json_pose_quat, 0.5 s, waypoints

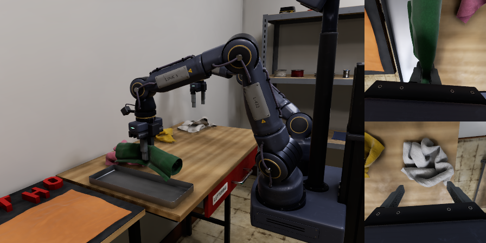R 623 -322 951, -1 0 -100, 1 -100 0, 100. L 446 358 901, 0 0 -100, -12 -99 0, 15. Base. Camera -106 1013 1219, 52 -82 -24, -85 -53 -3
{"right": {"position": [0.623, -0.322, 0.951], "rotation": [0.001, -1.000, -0.007, 0.003], "gripper": 0.100}, "left": {"position": [0.446, 0.358, 0.901], "rotation": [0.001, -0.998, 0.058, -0.001], "gripper": 0.015}, "base": [0.000, 0.000, 0.000]}

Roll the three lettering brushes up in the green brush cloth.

{"right": {"rotation": [0.002, -1.000, -0.007, 0.003]}, "left": {"position": [0.443, 0.275, 0.912], "rotation": [-0.001, -0.987, 0.163, 0.000], "gripper": 0.010}}
